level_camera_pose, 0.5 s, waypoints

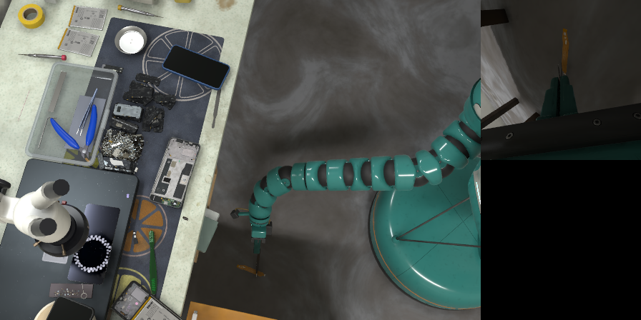R 77 1821 311, -4 76 -64, 4 64 76, 2. Camera 1913, 1 94 33, 100 -1 0
R519955328496576436504564576002

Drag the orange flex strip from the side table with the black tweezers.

R520955330499578438501562578004
